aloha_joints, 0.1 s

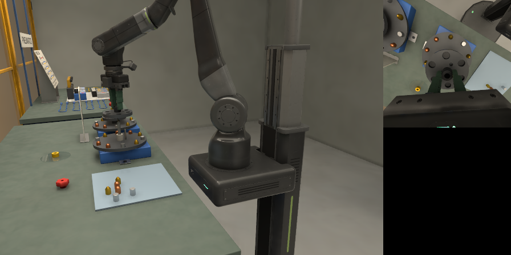R joints 32 24 91 0 65 -64, 395 -287 195, 0 0 -100, -53 85 0, 25. Torso joints 480. Base. Camera 503 847 417, -33 -90 -27, -94 34 -2
[0.558, 0.415, 1.584, -0.001, 1.141, -1.120, 0.22, 0.480, 0.000, 0.000, 0.000]

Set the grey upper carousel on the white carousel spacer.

[0.559, 0.429, 1.593, -0.001, 1.118, -1.121, 0.13, 0.480, 0.000, 0.000, 0.000]
